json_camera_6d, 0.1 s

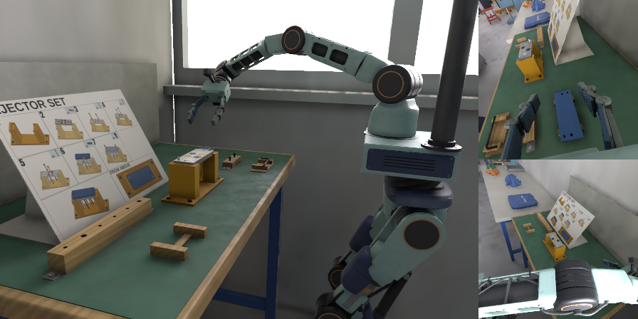R -130 -145 1271, -27 75 -60, -95 -11 30, 80. Base. Camera 346, 2 -96 -26
{"arm": {"position": [-0.130, -0.145, 1.271], "rotation": [-0.160, -0.648, -0.745, -0.949, -0.106, 0.296], "gripper": 0.080}, "base": [0.000, 0.000, 0.000]}

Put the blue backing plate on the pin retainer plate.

{"arm": {"position": [-0.130, -0.115, 1.280], "rotation": [-0.161, -0.648, -0.744, -0.949, -0.105, 0.296], "gripper": 0.080}, "base": [0.000, 0.000, 0.000]}
